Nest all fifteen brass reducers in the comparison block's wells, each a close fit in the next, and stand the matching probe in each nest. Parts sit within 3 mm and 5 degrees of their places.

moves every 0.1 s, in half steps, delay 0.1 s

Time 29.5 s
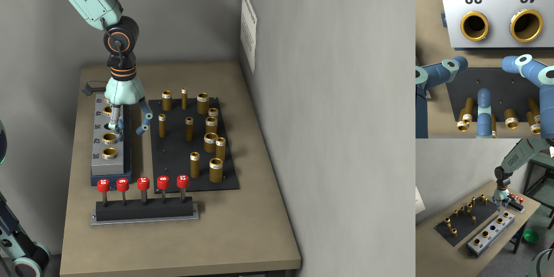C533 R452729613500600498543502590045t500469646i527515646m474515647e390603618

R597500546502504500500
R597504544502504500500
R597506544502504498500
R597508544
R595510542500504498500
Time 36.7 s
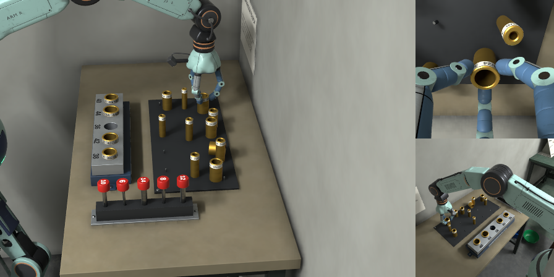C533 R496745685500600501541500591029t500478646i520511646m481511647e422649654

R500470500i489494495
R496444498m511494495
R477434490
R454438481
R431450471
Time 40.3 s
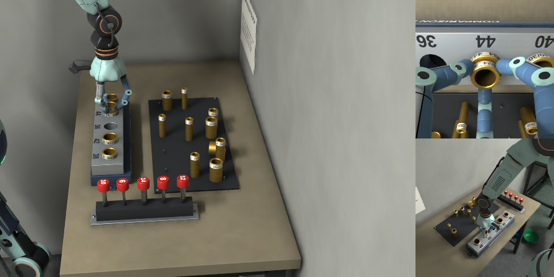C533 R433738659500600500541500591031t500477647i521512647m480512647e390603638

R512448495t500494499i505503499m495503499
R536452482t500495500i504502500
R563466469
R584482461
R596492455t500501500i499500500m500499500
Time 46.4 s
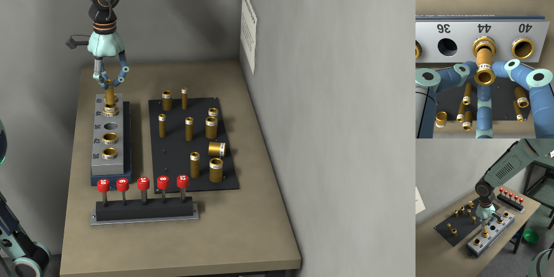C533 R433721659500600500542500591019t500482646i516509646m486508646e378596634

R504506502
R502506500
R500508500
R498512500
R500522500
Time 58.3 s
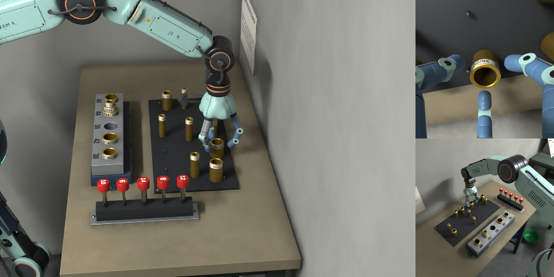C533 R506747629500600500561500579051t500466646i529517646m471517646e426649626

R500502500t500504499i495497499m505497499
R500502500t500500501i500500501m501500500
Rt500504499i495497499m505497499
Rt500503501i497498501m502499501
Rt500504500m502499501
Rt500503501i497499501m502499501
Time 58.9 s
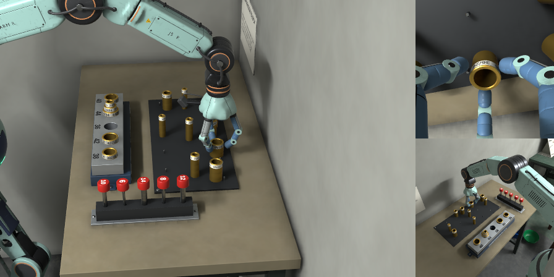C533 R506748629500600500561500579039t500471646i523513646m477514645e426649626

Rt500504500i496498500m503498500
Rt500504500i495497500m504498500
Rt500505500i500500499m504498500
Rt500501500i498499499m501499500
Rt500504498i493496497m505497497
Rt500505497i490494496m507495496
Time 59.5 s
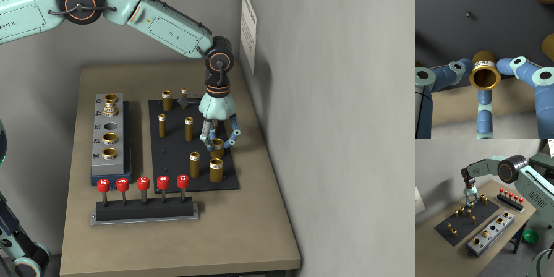C533 R506748629500600500561500579032t500476647i521512647m479512647e426649626

Rm507496497
hold
Ri492496497
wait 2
R498476500
R494452503
R472444505500498500500
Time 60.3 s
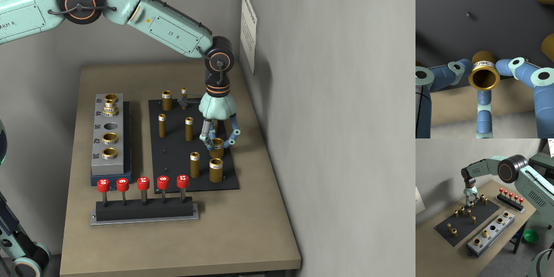C533 R505746629500600500561500579031t500476646i520512646m479511646e426648626

R445448510500494500500
R425454514500492500500t500507498i491494496m509496496
R413462515500492502500i490493496m511495496
R407470516500492502500t500508497i490493495
R407474518500490502500
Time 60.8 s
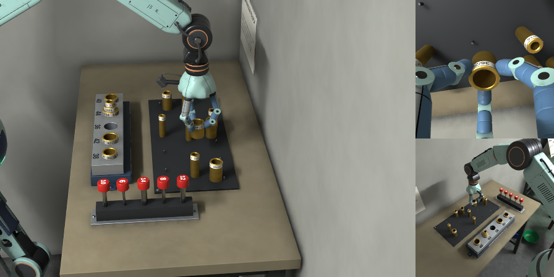C533 R490733631501600500557499582030t500476646i520511646m480511646e415627627

R405478518500490502500i489494495
R403480517500490502500
R403480517500490502500
R405482516500490502500
R405488518500492502500
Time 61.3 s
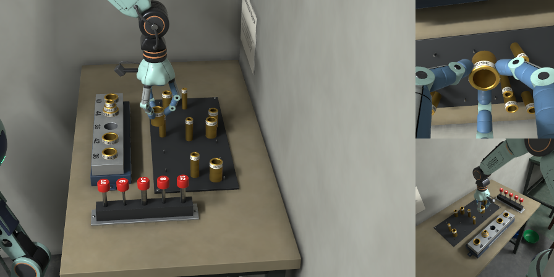C533 R464728636501600500550499587030t500477646i520511646m480511646e398609628

R405494518500492502500
R407504516500492502500
R415514515500492502500
R443528510
R470534505500496502500
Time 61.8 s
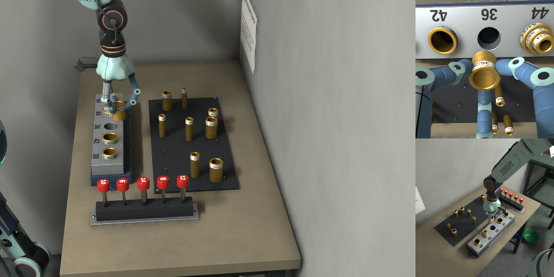C533 R439728641501600500543499590030t500477646i520511646m480512646e384599629

R490524503
R498508500
hold
hold
R500502502
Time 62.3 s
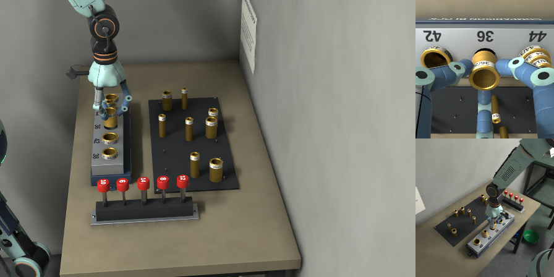C533 R435733642500600500541500591030t500477646i520511646m480511646e386600630

R500508502
R500512500
R500514500
R500520500
R500526500
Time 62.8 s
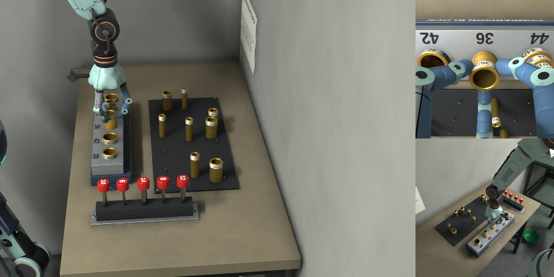C533 R435736642500600500541500591030t500477646i520511646m480511646e388601630

R498524500
R500518500
R500510500
hold
hold
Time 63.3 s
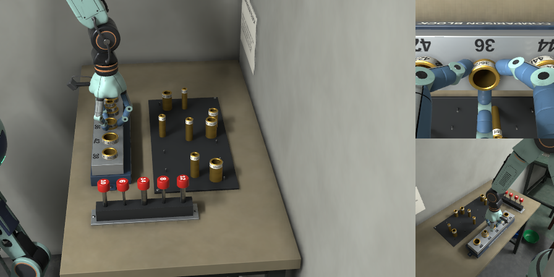C533 R435741642500600500541500591030t500477646i520511646m480511646e392604631

Rt500506498i492495497m508496496
R500492500t500502499i497498499m503499499
R500470500t500499500i501501500m499501500
R504450498t500497500i503502500m497502500
R525448485t500495500i504502500m496502500
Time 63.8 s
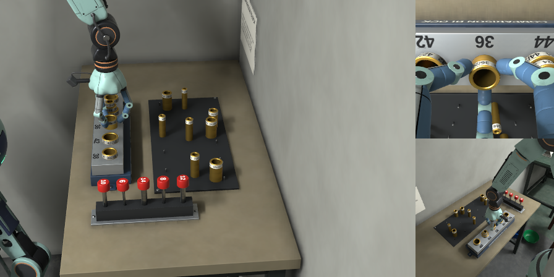C533 R435737642500600500541500591033t500475646i521512647m479512646e390603630

R549458471500500500500t500495500i505503500m495503500
R574474460
R587486452t500501500i501500500m499500500
R591494448t500501500i499500500
R591498448m501499500
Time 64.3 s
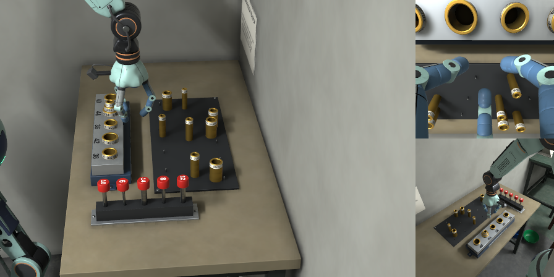C533 R452728632500600501541499591042t500471646i526514647m474515646e390603626

R593502446
R593504446
R593504448
R593506448
R593508448
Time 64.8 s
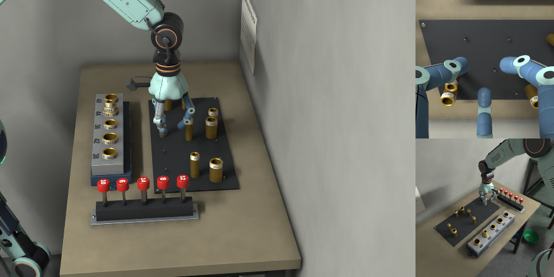C533 R478729617500600501541499591041t500471646i525515647m475514646e405615620

R591510450
R589514450
R585520451
R562526463
R538530478
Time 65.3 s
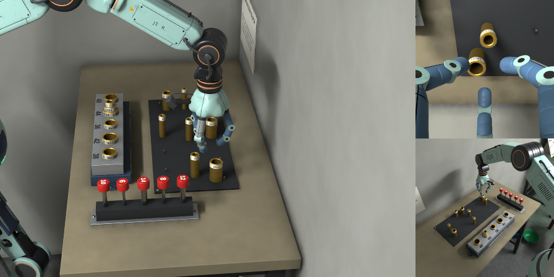C533 R501732603500600501541500591041t500471646i524515647m475514646e420637614

R519520490
hold
hold
hold
R500516502
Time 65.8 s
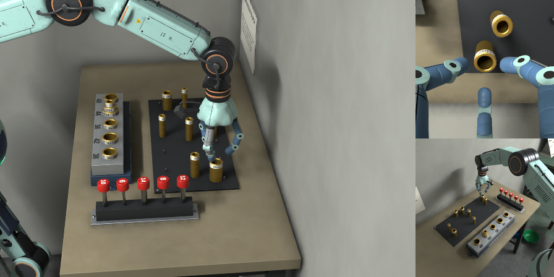C533 R505736601500600500541499591041t500471646i524515647m475514646e424644612

R498534502
R498540500
R500534500t500504500i496497500m504498500
R500522500
R500510500t500504500i495497500m504498500
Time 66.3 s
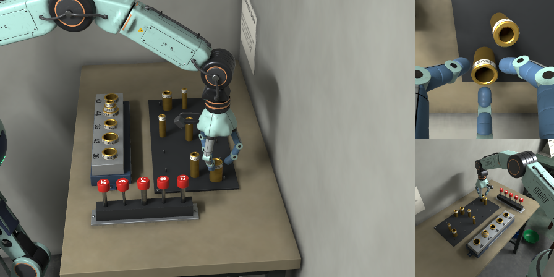C533 R505744602500600500541499591037t500473646i523513647m477513646e425648612

Rt500504500i495497500m504498500
Rt500504500i495497500m504498500
R500500500t500502500i499500499m504498500
Ri496498498m502499499
Rt500504498i492495496m506497497
Rt500506497i490494496m507496496
R500496500
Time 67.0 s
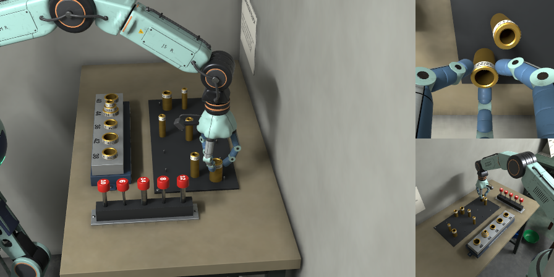C533 R505744602501600500541499591029t500477647i519511647m481511646e425648612

R500472500
R498444500i492495496
R487420505t500507498i491494496m508496497
R473410509t500506498i492495496
R450420518500500502500t500507498i491494496
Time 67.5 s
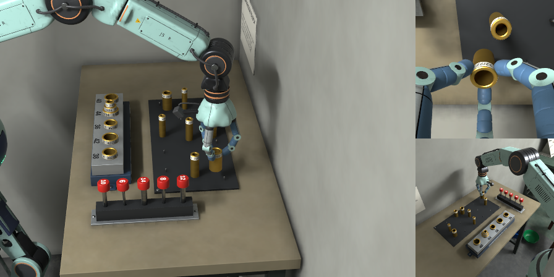C533 R504734602501600500541499591027t500477646i518511647m481511646e422642613

R426442524t500508497i490493495m510495496
R412462528i489493495
R405474530
R401486533m510494496
R403494533
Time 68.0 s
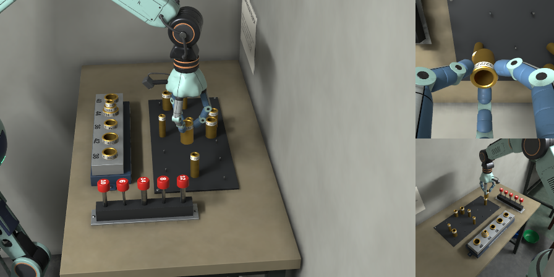C533 R484720609501600500541499591027t500478646i518510647m481511646e407617616

R403500533
R403502533
R403504533
R403506531
R405512530
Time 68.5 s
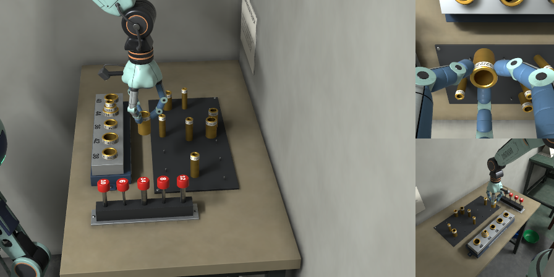C533 R457720618501600500541500591027t500477646i518510647m481510646e390603620

R411516530
R436522521
R461526512
R485518506
R496506500
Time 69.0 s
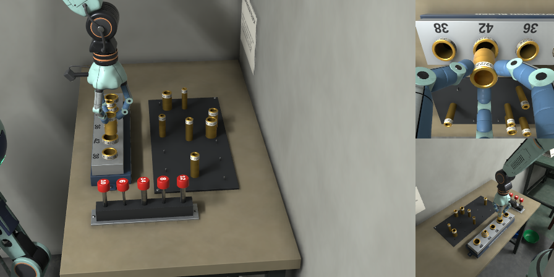C533 R437726624500600500541500591027t500477646i518510647m481510646e381597623

Ri490492495m510495495
hold
hold
R500504502
R500508502498500498500
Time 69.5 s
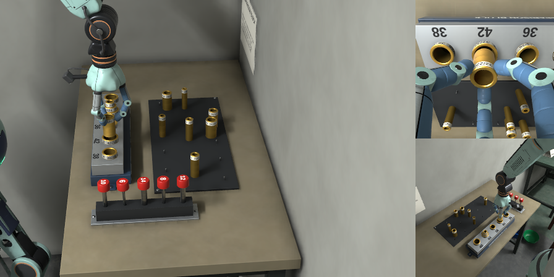C533 R437727624500600500541500591027t500477646i518510647m482510646e381597623

R500510502
R500514502
R500528500
R500540500
R500540500
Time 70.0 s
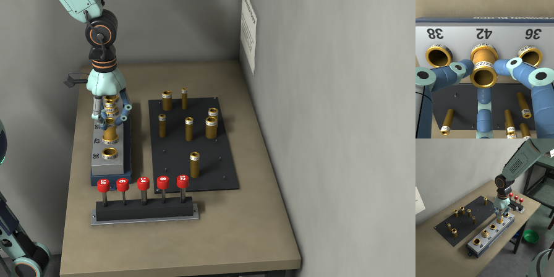C533 R437731624501600499541500591027t500477646i518510647m482510646e384599623

R500532500
R498518500
hold
R500498500
hold
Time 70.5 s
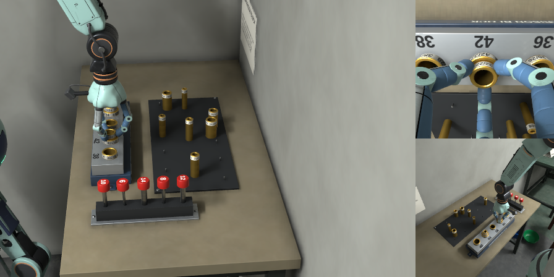C533 R437738624501600499541500591027t500477646i518510647m482510646e390603623

Rt500507497i492495497m507496497
Rt500502499i497498499m502498499
R500492500t500499500i501500500m499501500
R500470500t500497500i503501500m497502500
R506450501t500495500i504502500m496503500
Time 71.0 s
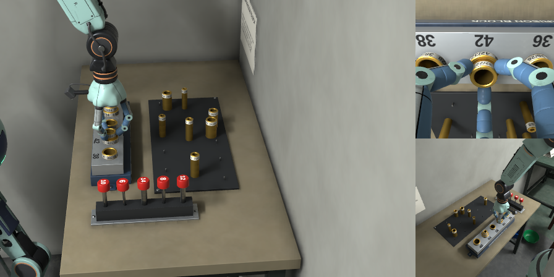C533 R437737624501600499541500591030t500476647i520510647m480511646e389602623

R527448511t500496500i505504500m496503500
R555460524m497502500
R580478534
R595490540t500501500i500500499
R599500542
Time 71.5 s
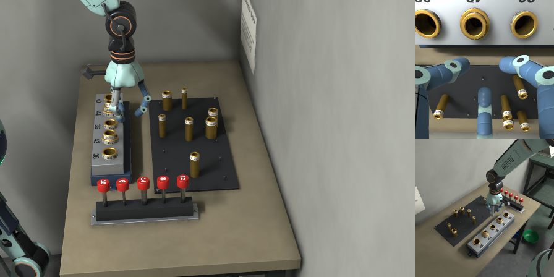C533 R450726630500600499541500591040t500472646i524514647m476514646e388601625

R599504542502500500500
R599508544
R601510543
R601512541
R601516541
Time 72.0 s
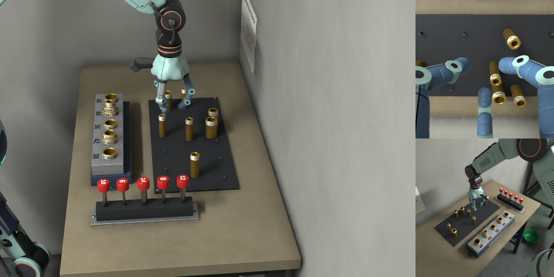C533 R478727642499600500541500591039t500473646i524513646m476514646e405615630

R597520542
R591524538
R568530529
R542534518
R519522508
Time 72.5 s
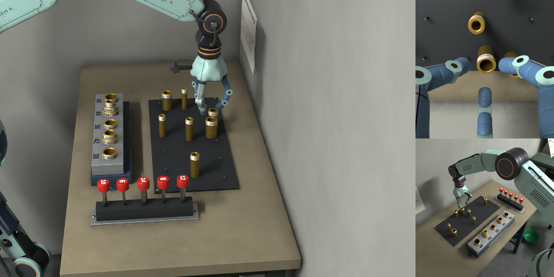C533 R500734652499600500541500591039t500473646i524513646m476514646e421637637

hold
hold
hold
R500518500
R500534498
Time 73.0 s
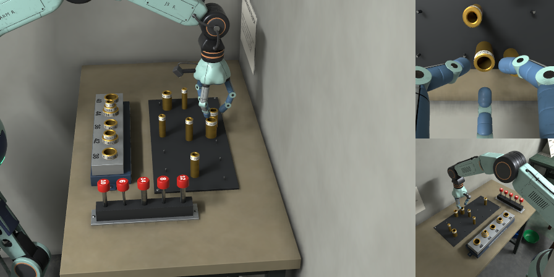C533 R502736652500600500541500591039t500473646i524513646m476514646e422641637

R500538498
R500532500t500505500i497498500m504498500
R500522500
R500512500t500505500i497498500m504498500
Rt500505500i496498500m504498500
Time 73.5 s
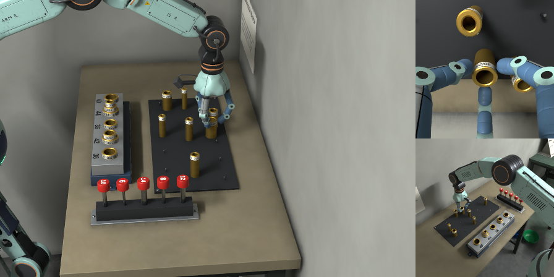C533 R502744652500600500541500591032t500477646i521512646m479513646e424645637

Rt500505500m504498500
Rt500499500i496498500m504497500
Rt500502499i499499499m501499499
Rt500506498i495497498m505497498
Rt500508497i493496497m507496497
R500496500m507496497
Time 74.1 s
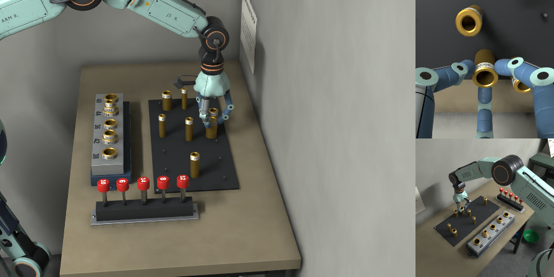C533 R502744652500600500541500591026t500480647i519511646m482511646e424645637

R500474500i493496497
R494448503
R473434509
R448434518m507495497
R428446524t500507497i491495496m508494496
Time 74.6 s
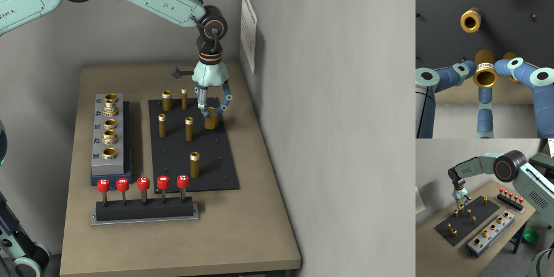C533 R499735653501600500541499591025t500481646i519511646m482511646e421638637

R417460529i490494495m509493495
R409470532t500508497m510494495
R407478532
R405484532
R405486532
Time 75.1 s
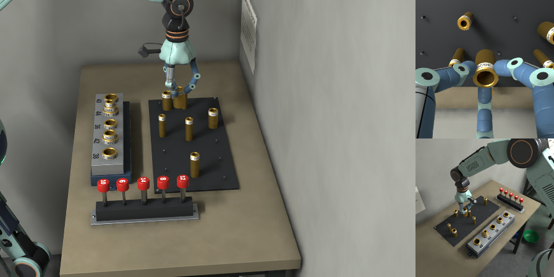C533 R477725661501600500541499591024t500481646i518510646m482510646e406617639

R405488532
R405492532
R405494532
R405494532
R409500530
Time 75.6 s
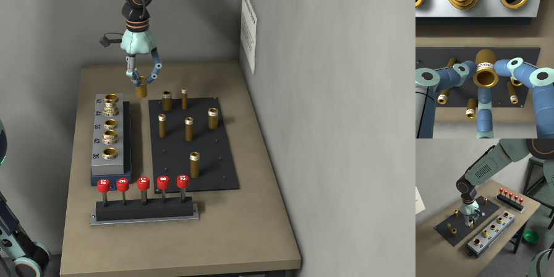C533 R451723670501600500541499591024t500481646i518510646m482511646e390604641

R415506529
R438514521
R463520512
R485516506
hold
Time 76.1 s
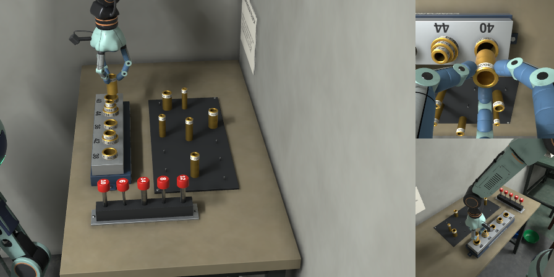C533 R432726676501600500541500591024t500481646i518510646m482511646e382600643

R500500500
hold
hold
R500502498
R500508498
R500510498
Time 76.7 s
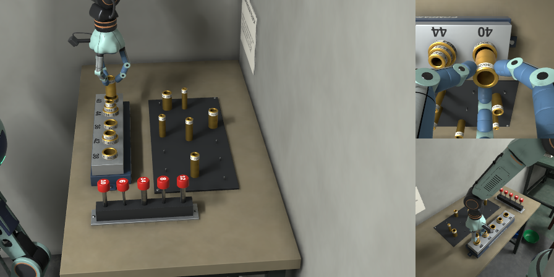C533 R431727676500600500541500591024t500481646i518510646m482511646e383600643

R500514500
R500528500
R500542500
R500540500
R500532500
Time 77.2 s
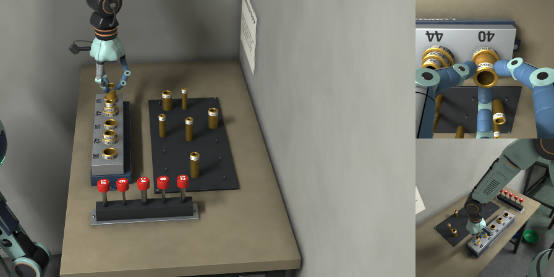C533 R431734676500600500541500591024t500481646i518510646m482511646e387603645

R500518500
hold
hold
Rt500506498i493496497m508496497
R500492500t500502499i497499499m503499499
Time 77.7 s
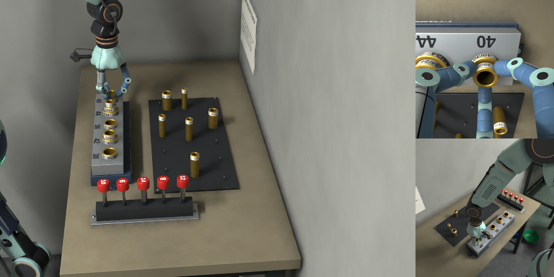C533 R431738676500600500541500591024t500481646i518510646m482511646e390605647

R500466500500496500500t500499500i501500500m499501500
R506440501500490500500t500497500i503501500m497501500
R523428508498482500500t500495500i504502500m496502500
R546430515498474500500t500493500i504503500m496502500
R569458523500468500500m497502500
